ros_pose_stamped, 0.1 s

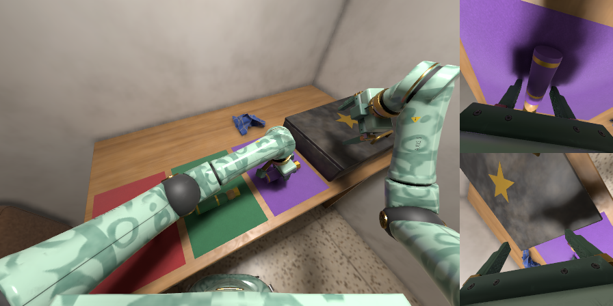R 564 -382 200, 49 0 -87, -87 0 -49, 110. L 496 -198 25, 15 -30 -94, 91 42 1, 56. Base. Head 0 50. Camera 169 0 527, 64 0 -77, 0 -100 0
right_pose: {position: {x: 0.5638, y: -0.3820, z: 0.2001}, orientation: {x: -0.683, y: 0.684, z: -0.182, w: 0.179}}
right_gripper: {position: 0.1100}
left_pose: {position: {x: 0.4956, y: -0.1980, z: 0.0247}, orientation: {x: 0.531, y: 0.830, z: -0.087, w: 0.147}}
left_gripper: {position: 0.0563}
base: {forward: 0.0000, left: 0.0000, turn_left: 0.000}
head: {pan: -0.001, tilt: 0.872}

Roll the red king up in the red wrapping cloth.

right_pose: {position: {x: 0.5639, y: -0.3818, z: 0.2002}, orientation: {x: -0.683, y: 0.684, z: -0.182, w: 0.179}}
left_pose: {position: {x: 0.4946, y: -0.1967, z: 0.0386}, orientation: {x: 0.531, y: 0.830, z: -0.087, w: 0.147}}
base: {forward: 0.0001, left: -0.0001, turn_left: 0.000}
head: {pan: -0.004, tilt: 0.872}
